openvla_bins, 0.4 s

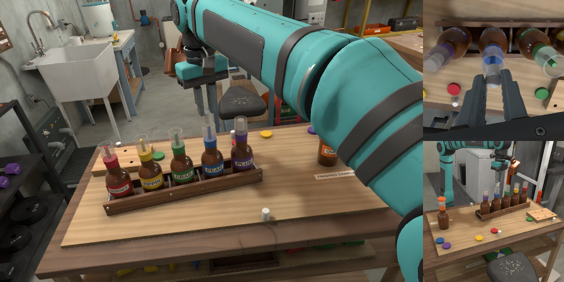R -13 -79 650, 9 82 56, -89 31 -32, 18. Camera 553, -8 -82 -56

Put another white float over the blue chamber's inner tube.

129 128 128 128 128 128 35
